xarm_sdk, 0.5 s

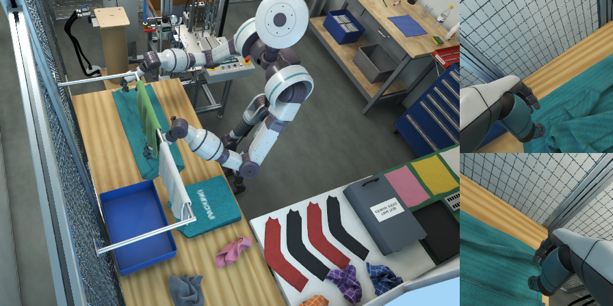R 673 -422 77, 5 -6 -100, 99 -13 6, 34, tips 21 31 153, 30 85 154, 6 85 154. L 680 84 87, 5 0 -100, -100 0 -5, 35, tips 21 -30 153, 30 -85 154, 6 -85 155. Base. Camera 968 1044 1669, -36 -44 -82, -90 39 19
right.set_servo_cartesian([673.3, -421.9, 76.9, 176.6, 3.1, 82.1])
right.set_gripper_position(240)
right.move_thumb(21.5, 31.0, 152.9)
right.move_index(29.7, 84.7, 154.2)
right.move_middle(5.8, 85.1, 154.2)
left.set_servo_cartesian([679.5, 83.8, 86.7, -177.1, 0.1, -90.1])
left.set_gripper_position(247)
left.move_thumb(21.3, -30.3, 153.3)
left.move_index(29.9, -85.4, 154.4)
left.move_middle(5.7, -85.4, 154.7)
base.move(0.0, 0.0, 0.0)

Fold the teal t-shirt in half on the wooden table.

right.set_servo_cartesian([679.1, -413.8, 77.0, 176.6, 3.1, 82.6])
right.set_gripper_position(242)
right.move_thumb(21.6, 30.7, 152.6)
right.move_middle(5.8, 85.9, 153.9)
left.set_servo_cartesian([679.6, 83.9, 86.6, -177.1, 0.1, -90.1])
left.set_gripper_position(248)
left.move_thumb(21.2, -30.5, 153.3)
left.move_index(29.9, -85.3, 154.4)
left.move_middle(5.7, -85.6, 154.8)
base.move(0.0, 0.1, -0.6)
